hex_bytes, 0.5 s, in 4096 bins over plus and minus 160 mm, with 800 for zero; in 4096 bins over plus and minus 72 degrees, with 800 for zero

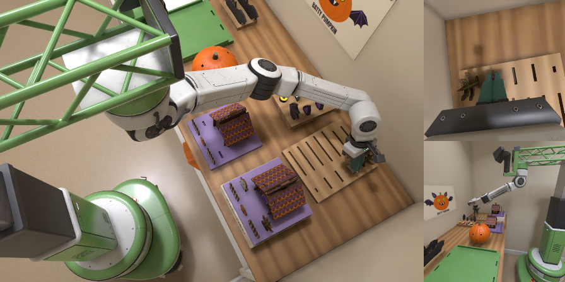R 491 1011 310, 21 91 -37, -87 0 -49, 5. Base. Camera 1076, 0 93 37, 100 0 0

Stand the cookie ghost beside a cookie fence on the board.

8888E946C800800800F6D800800800
